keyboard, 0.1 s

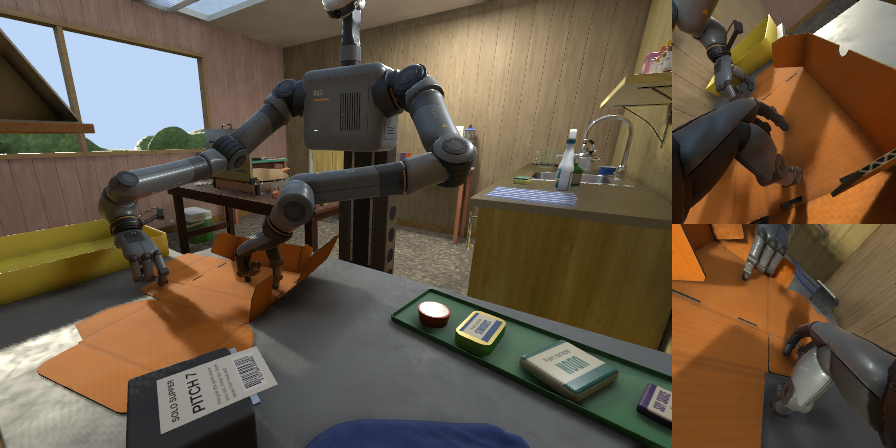R -431 337 657, 9 99 -9, 71 -12 -69, 27, tips 18 17 107, 27 76 109, 6 44 75, -13 41 67. L -175 321 646, -1 100 0, 95 0 -31, 40, tips 17 -8 123, 27 -86 125, 6 -44 73, -13 -40 65. Base. Camera 339, 0 27 96, 100 -1 0

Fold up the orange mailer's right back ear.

L> z7
